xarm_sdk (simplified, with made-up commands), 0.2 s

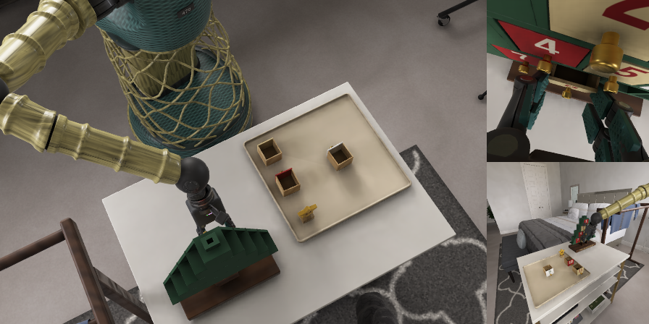R 799 -338 124, 43 -8 -90, -19 -98 0, 53. Base. Camera 1206 -472 1491, -36 21 -91, 62 78 -6
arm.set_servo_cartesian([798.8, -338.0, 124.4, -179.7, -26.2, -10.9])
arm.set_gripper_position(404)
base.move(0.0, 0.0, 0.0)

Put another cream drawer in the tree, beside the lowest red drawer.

arm.set_servo_cartesian([798.6, -337.2, 124.7, -179.5, -26.4, -11.1])
arm.set_gripper_position(368)
base.move(0.1, 0.0, 0.0)
